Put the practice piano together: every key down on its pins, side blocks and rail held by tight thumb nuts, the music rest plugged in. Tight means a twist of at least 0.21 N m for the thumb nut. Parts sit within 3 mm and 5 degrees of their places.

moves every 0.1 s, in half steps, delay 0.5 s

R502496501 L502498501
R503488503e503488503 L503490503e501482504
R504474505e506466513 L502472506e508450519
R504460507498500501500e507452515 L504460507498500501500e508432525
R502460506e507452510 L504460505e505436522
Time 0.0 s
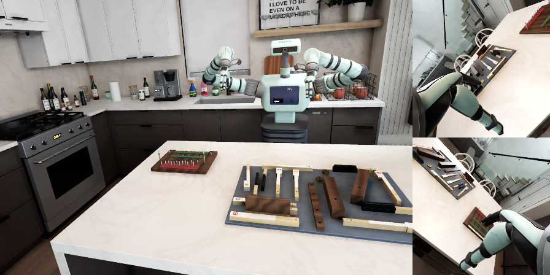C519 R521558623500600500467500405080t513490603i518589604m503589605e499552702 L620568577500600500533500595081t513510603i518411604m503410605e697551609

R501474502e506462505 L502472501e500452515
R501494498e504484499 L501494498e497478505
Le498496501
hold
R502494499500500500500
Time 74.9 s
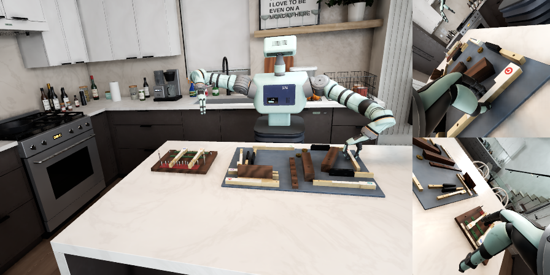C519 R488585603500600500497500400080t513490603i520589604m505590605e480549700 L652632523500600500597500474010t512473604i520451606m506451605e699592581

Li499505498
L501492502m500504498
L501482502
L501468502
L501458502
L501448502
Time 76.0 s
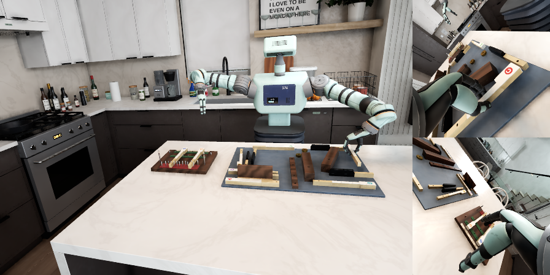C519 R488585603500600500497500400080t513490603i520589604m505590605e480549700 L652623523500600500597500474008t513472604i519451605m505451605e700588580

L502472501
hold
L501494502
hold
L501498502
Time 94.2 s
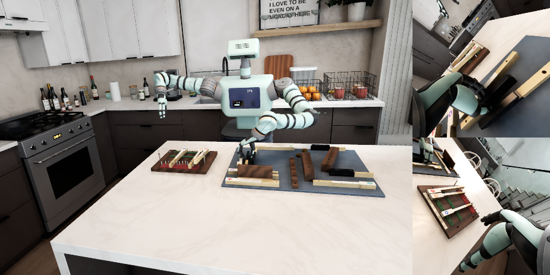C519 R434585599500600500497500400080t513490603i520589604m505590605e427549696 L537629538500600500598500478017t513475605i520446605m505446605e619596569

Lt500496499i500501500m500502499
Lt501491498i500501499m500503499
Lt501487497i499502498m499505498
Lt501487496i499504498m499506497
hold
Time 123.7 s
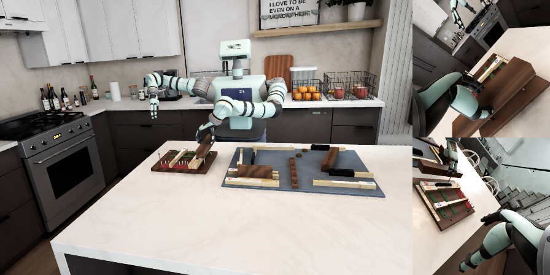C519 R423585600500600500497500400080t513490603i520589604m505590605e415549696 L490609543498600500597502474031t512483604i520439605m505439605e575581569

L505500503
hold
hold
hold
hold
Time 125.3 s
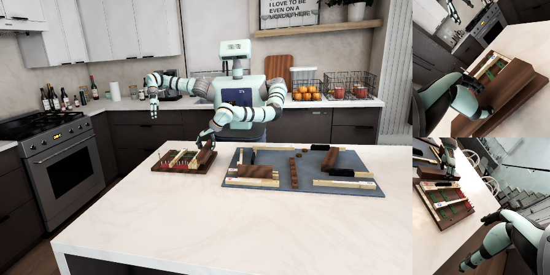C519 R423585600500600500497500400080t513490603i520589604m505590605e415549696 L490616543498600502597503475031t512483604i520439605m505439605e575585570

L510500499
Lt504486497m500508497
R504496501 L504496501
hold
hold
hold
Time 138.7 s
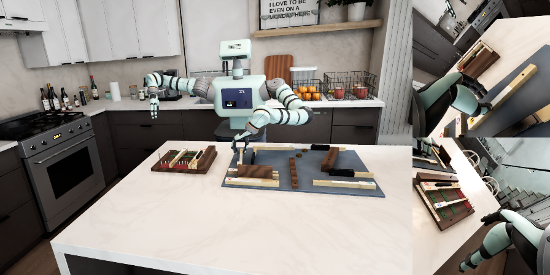C519 R423585600500600500497500400080t513490603i520589604m505590605e415549696 L530623540500600500599500486018t513476605i520445605m505445605e614593570

L503510503
L502502501
hold
hold
Lt500497500i500502500m500502500
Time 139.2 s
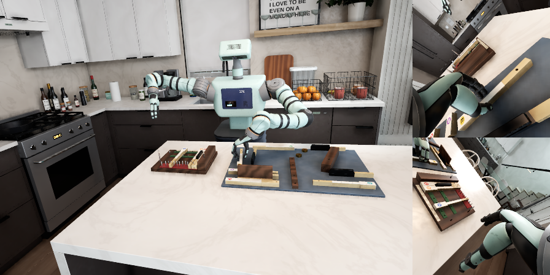C519 R423585600500600500497500400080t513490603i520589604m505590605e415549696 L530630541500600501599500486018t513476605i520445605m505445605e614597572

Lt500495500i500504500m500504500
Lt500495500
Lt500495500i500504500m500504500
Lt500495500i500504500m500504500
Lt500499500i500499500m499500500
Lt500495498i500501499m500501499
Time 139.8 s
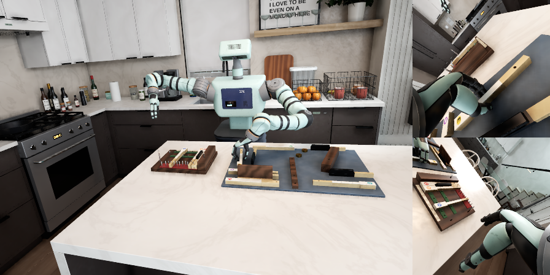C519 R423585600500600500497500400080t513490603i520589604m505590605e415549696 L530631541500600500599500486015t513474605i520447605m505446605e614598572

Lt501491496i499503498m500503498
Lt501489496i499505498m500505498
hold
Lt500491497
hold
hold
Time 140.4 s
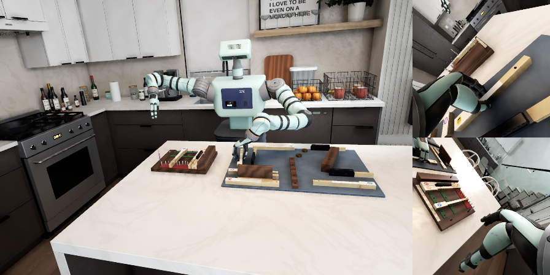C519 R423585600500600500497500400080t513490603i520589604m505590605e415549696 L530631541500600500599500486010t513471605i520449605m505448605e614598572

L502486501
L502474501
L501464502
L501454502
L502444501
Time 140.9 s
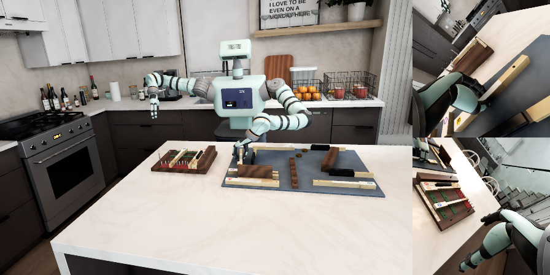C519 R423585600500600500497500400080t513490603i520589604m505590605e415549696 L530631541500600500599500486008t513470604i520449605m505449605e614598572

L502438501
L502438501
L502442501
L502452501
L503464503
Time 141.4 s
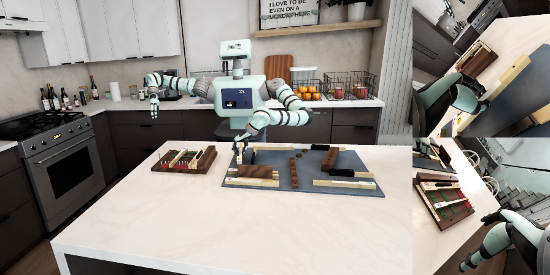C519 R423585600500600500497500400080t513490603i520589604m505590605e415549696 L530621541500600500599500486008t513470604i520449605m505449605e615592570

L502480501
L502492501
hold
hold
hold
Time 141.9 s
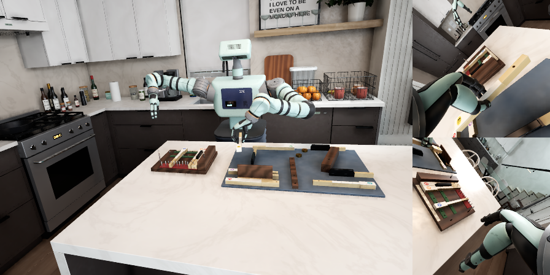C519 R423585600500600500497500400080t513490603i520589604m505590605e415549696 L530608541500600500599500486008t513470604i520449605m505449605e614584568

B499495500
B497486500
L497496505498500501500 B494475500
B492465500
B490457500
B489450500
B487443499
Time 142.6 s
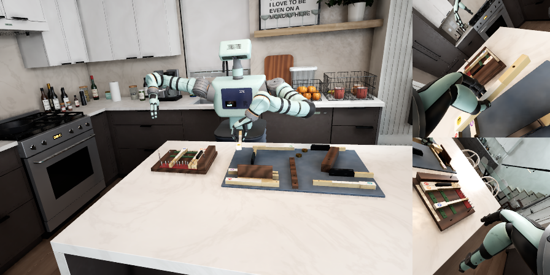C519 R423584600499600500497500400080t513490603i520589604m505590605e413549698 L530608541500600501599500486008t513470604i520449605m505449605e612583569

B486439499
L499496502 B486436500
B485435500
Lt501492498m500505498 B485436499
B486438499
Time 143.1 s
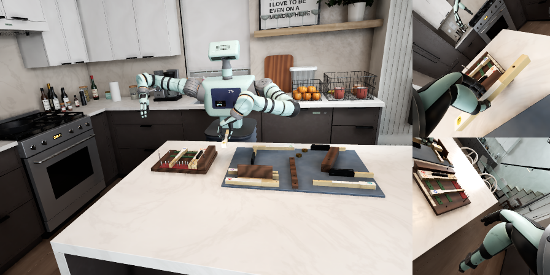C519 R402584612500600500497500400080t513490603i520589604m505590605e391549710 L509607553500600500599500486008t513470604i520449605m505449605e590584581

B487441500
B488447500
B490455500
B492463499
B494472499
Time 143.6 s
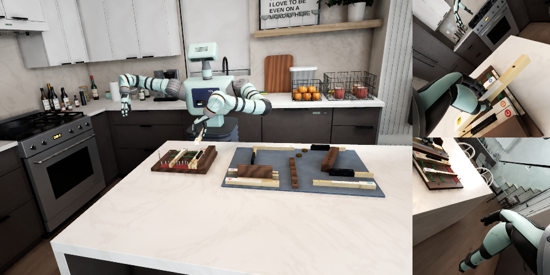C519 R370585630500600500497500400080t513490603i520589604m505590605e360549728 L477607570500600500599500486008t513470604i520449605m505449605e559584598

B496482500
B498492500
hold
hold
hold
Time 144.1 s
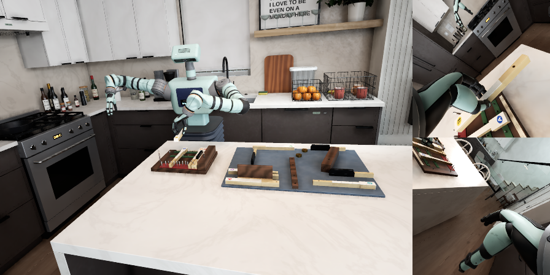C519 R347585643500600500497500400080t513490603i520589604m505590605e339549739 L453607583500600500599500486008t513470604i520449605m506449605e538584610

hold
hold
hold
hold
hold
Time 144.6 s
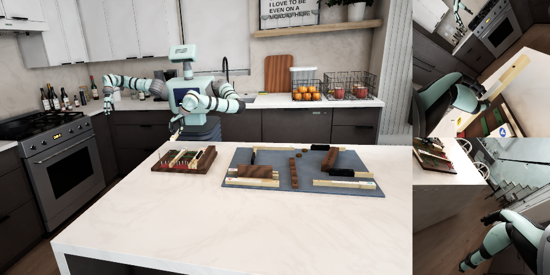C519 R345584644500600500497500400080t513490603i520589604m505590605e337549740 L452608584500600500599500486008t513470604i520449605m506449605e536584611

L506492498500490500500
L507486494500480500500
L508488491500470500500
L509494489500462500500
L512498484500454500500
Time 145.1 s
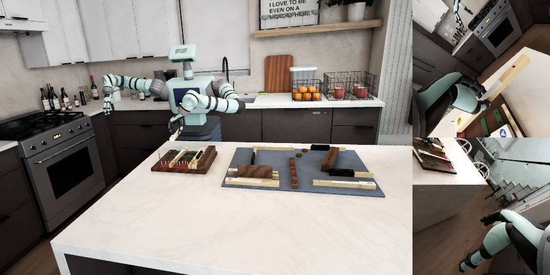C519 R344585644500600500497500400080t513490603i520589604m505590605e337549740 L451607584500600500599500486008t513470604i520449605m506449605e536584611

L513498482500448500500
L515496479500444500500
L515496481500442500500
L513496482498442501500
L513496482498444501500
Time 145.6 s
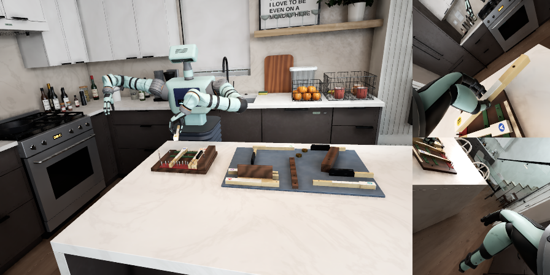C519 R344585644500600500497500400080t513490603i520589604m505590605e337549740 L453606581500600500599500512008t513470604i520449605m506449605e540581611

L513496480500444500500
L513498480500442500500
L513498480500442500500
L513496482500442500500
L513496482499442498500
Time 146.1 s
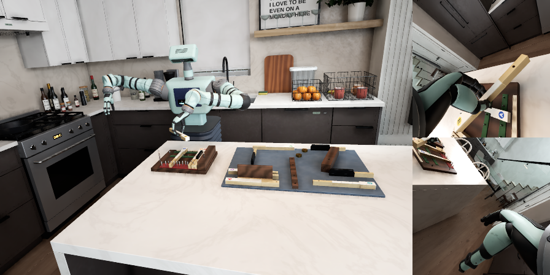C519 R344585644500600500497500400080t513490603i520589604m505590605e337549740 L456606576500600500579500561008t513470604i520449605m506449605e543576612

L513496482499444498500e468488491
L513496482499442498500
L515498479499442498500
L513496480500442500500
L513496482500442500500
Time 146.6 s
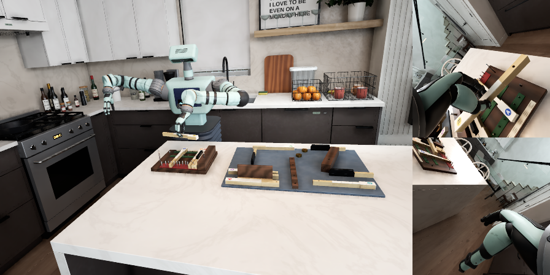C519 R344585644500600500497500400080t513490603i520589604m505590605e337549740 L459606569500600501535499594008t513470604i520449605m506449605e539571610

L513496482498444499500
L513496480498444499500
L513496482500442500500
L513498482499442498500
L515500481499442498500
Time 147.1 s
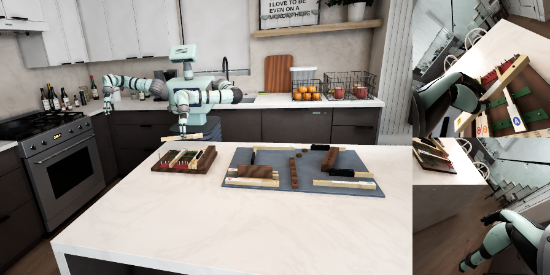C519 R344585644500600500497500400080t513490603i520589604m505590605e337549740 L462606563501600501481499598008t513470604i520449605m506449605e529566608

L515504481499444498500t500491497i500504499m499505497
L513514482498446499500
L513522482498448501500e436494508
L512532484498454501500e434500511
L509538489498464499500
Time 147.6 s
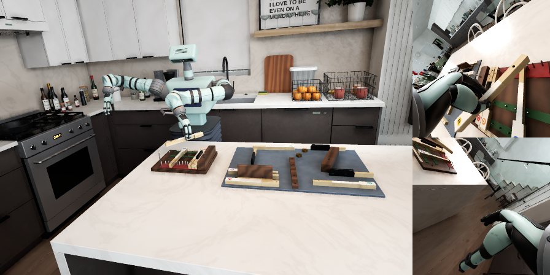C519 R344585644500600500497500400080t513490603i520589604m505590605e337549740 L465606558502600502433500574008t513470604i520449605m506449605e515560607

L507538494499478498500
L506530498500490500500
L504516501498496501500
hold
hold
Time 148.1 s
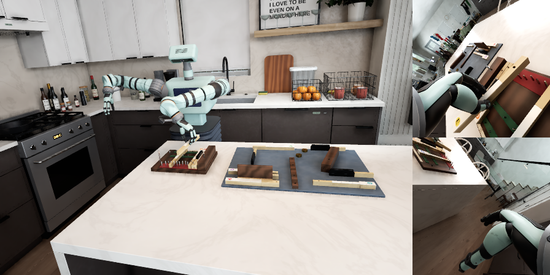C519 R344585644500600500497500400080t513490603i520589604m505590605e337549740 L468613552501600502406501534008t513470604i520449605m505450604e500560610

hold
hold
hold
L501498504
hold
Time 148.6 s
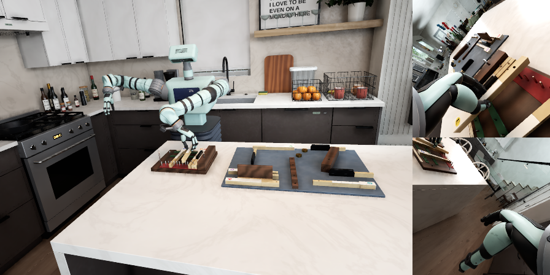C519 R344585644500600500497500400080t513490603i520589604m505590605e337549740 L469619551502600501404501526008t513470604i520449605m505450604e497564610

L504496505
hold
hold
L507500502497502503500
L509504504495504504500
L509504504493504504500e522486496
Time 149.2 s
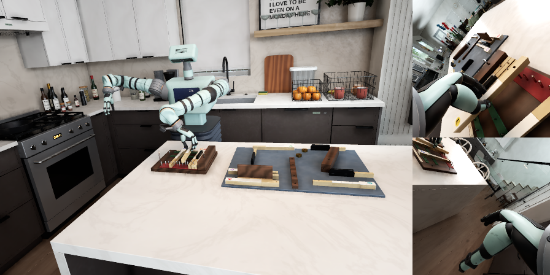C519 R344585644500600500497500400080t513490603i520589604m505590605e337549740 L468619552502600501404501527008t513470604i520449605m505450604e497564610

L509502504493504504500e518480497
L509500504
hold
hold
hold
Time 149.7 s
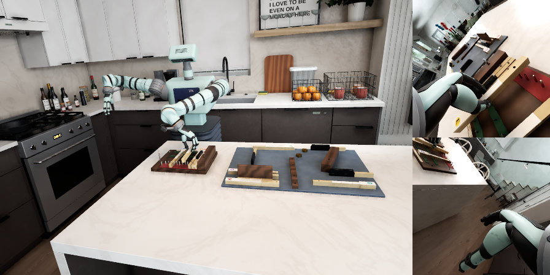C519 R344585644500600500497500400080t513490603i520589604m505590605e337549740 L469620552500600498404500529008t513470604i520449605m505450604e502562609

hold
L502498501
Lt499491497i499505499m500504499
L502500501
L502504501
L502506501
L502506501
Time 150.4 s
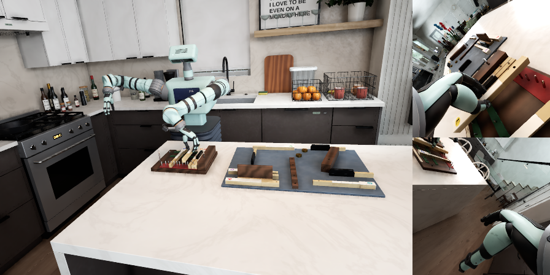C519 R344585644500600500497500400080t513490603i520589604m505590605e337549740 L470621552499600496404500530008t513470604i520449605m505450604e503561609

hold
hold
hold
hold
hold
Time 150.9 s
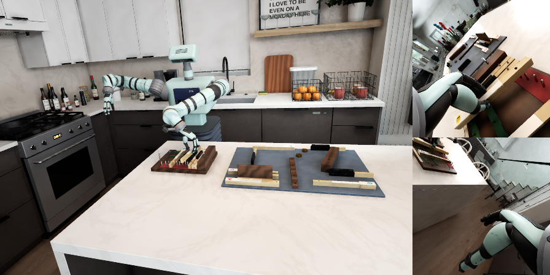C519 R344585644500600500497500400080t513490603i520589604m505590605e337549740 L470622551499600496404500530008t512470604i520450605m505449605e503562609

L503490503t502491497m500505498
L503482503
L503484503
L503490503
hold
hold
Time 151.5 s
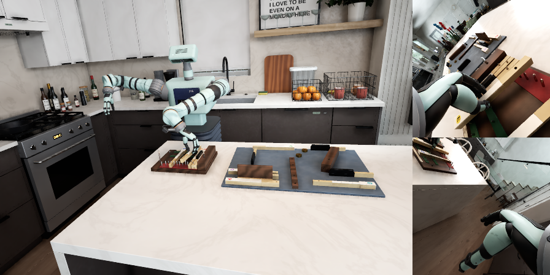C519 R344585644500600500497500400080t513490603i520589604m505590605e337549740 L470622551499600496404500530008t512470604i520450605m505449605e503561609

L502498501
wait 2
L502498501501498498500
L502498501503496495500
L501498502503494495500
L501498502501494498500
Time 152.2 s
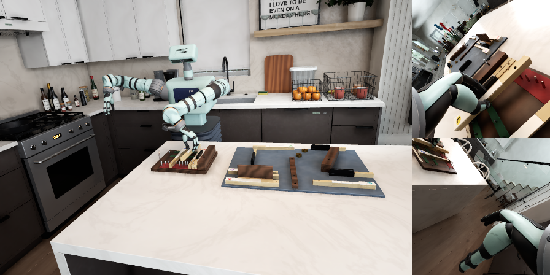C519 R344585644500600500497500400080t513490603i520589604m505590605e337549740 L470620552499600496404500530008t513470604i520450605m505449605e503560609

L503498503501496498500
hold
hold
hold
hold
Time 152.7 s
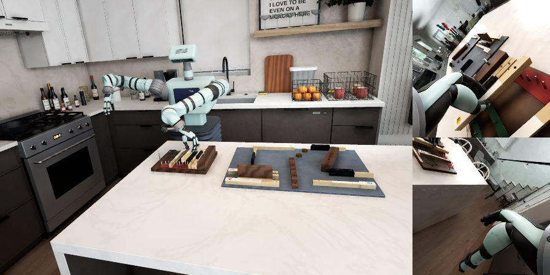C519 R344585644500600500497500400080t513490603i520589604m505590605e337549740 L470620551502600498404502526008t513470604i520450605m505449605e499562610

L502502501
L502506501501500502500
L503506503
L503504503
L503502503
hold
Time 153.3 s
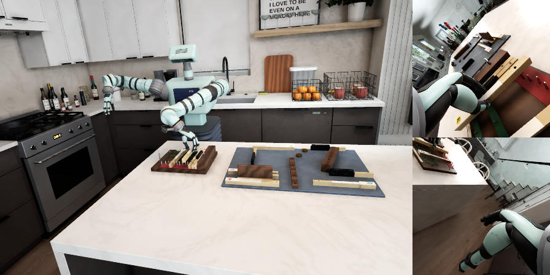C519 R344585644500600500497500400080t513490603i520589604m505590605e337549740 L470621551503600499403503525008t513470604i520450605m505449605e498563610

hold
hold
hold
L503502503
L503506503
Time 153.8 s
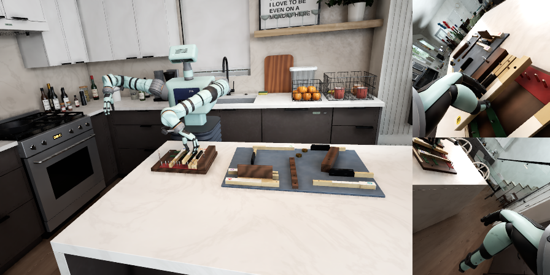C519 R344585644500600500497500400080t513490603i520589604m505590605e337549740 L470623551502600499403502525008t513470604i520450605m505449605e498564610

L503506503
L504504501
L504506501
L503508503
L503506503
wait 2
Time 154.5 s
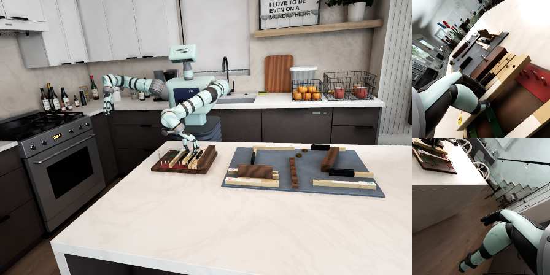C519 R344585644500600500497500400080t513490603i520589604m505590605e337549740 L470625551502600499403502525008t513470604i520450605m505449605e498565610

hold
hold
Lt501495499i499503499m500502499
Lt500499500i500500501m500500501
Lt500501500i500499500m500499500
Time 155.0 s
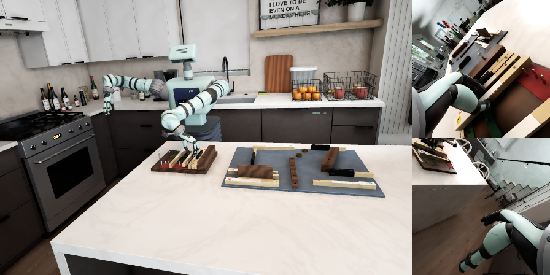C519 R344585644500600500497500400080t513490603i520589604m505590605e337549740 L470626551502600499403502525008t513470604i520450605m505449605e498566610

Lt500501500i500498500m500498500
Lt500502499i500497499m500497499
Lt500502500i500497500m500496500
Lt500502500i500498500
Lm500496501
Lm500496501
Lm500496501
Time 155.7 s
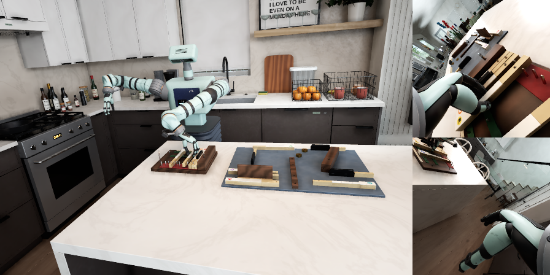C519 R344585644500600500497500400080t513490603i520589604m505590605e337549740 L470626551502600499403502525012t513473605i520448605m505449604e498566610

Lm500495501
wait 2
L505478503m500496502
L509460504500504500500m500496502
L529450506500512500500t500501500m500501501
L555450511501522502500m500503500
L584466515501532502500
L601486519500538500500
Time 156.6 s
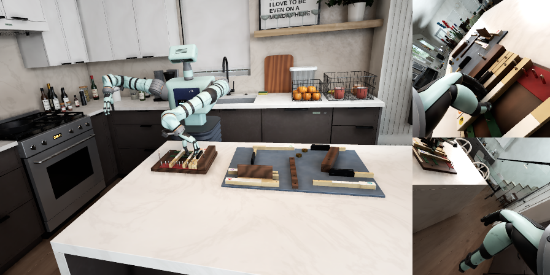C519 R344585644500600500497500400080t513490603i520589604m505590605e337549740 L470625552502600499403502525017t513474605i520446605m505444605e498565610

L607496519502542499500
L607498519502544499500
L607498519502544499500
L607498519502544499500
L607498519502542499500
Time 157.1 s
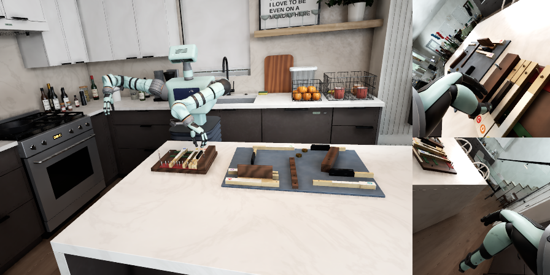C519 R344585644500600500497500400080t513490603i520589604m505590605e337549740 L486615554502600498412503547017t512475605i520446605m505445606e525554608

L606496519502542499500
L606496519502544501500
L607498519502544501500
L607498517500542500500
L605498517500542500500
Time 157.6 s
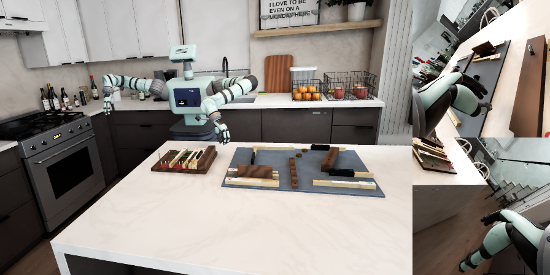C519 R344585644500600500497500400080t513490603i520589604m505590605e337549740 L515616559501600498439502579017t512475605i520446605m505445606e560554621

L604498520502544501500
L606498519502544501500
L605496517500544500500
L603498518500544500500
L592506517500538500500
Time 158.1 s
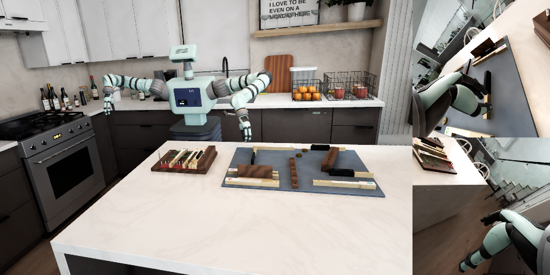C519 R345584644500600500497500400080t513490603i520589604m505590605e337549740 L544616563501600499476501597017t512475605i520446605m505445606e582551644

L576516511500532500500
L548526507500522500500
L520530505
L506518505
hold
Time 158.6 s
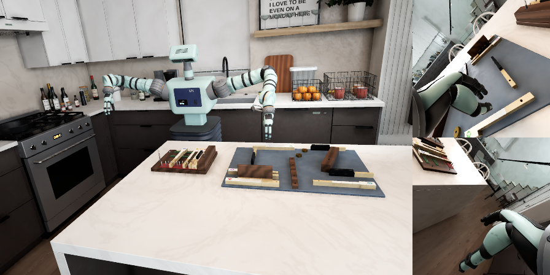C519 R345584644500600500497500400080t513490603i520589604m505590605e337549740 L572616568500600500515500599017t512475605i520446605m505445606e588547658

L499498502
hold
hold
hold
hold
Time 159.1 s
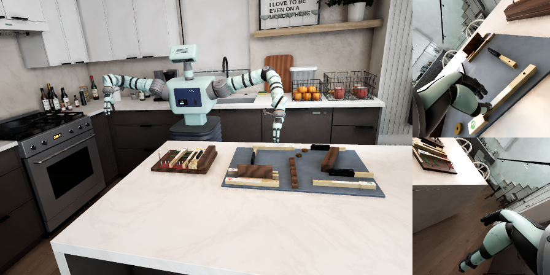C519 R345585644500600500497500400080t513490603i520589604m505590605e337549740 L579622569500600500524500597017t512475605i520446605m505445606e588548657

hold
L497496503
L496496501
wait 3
L499508502500502500500
L499520502
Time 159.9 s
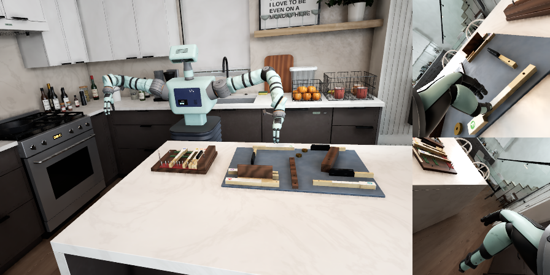C519 R345585644500600500497500400080t513490603i520589604m505590605e337549740 L578622569500600500524500597017t512475605i520446605m505445606e588548657

L501526502498502499500
L501526502
L499522502500500500500
L501518504
L501508504
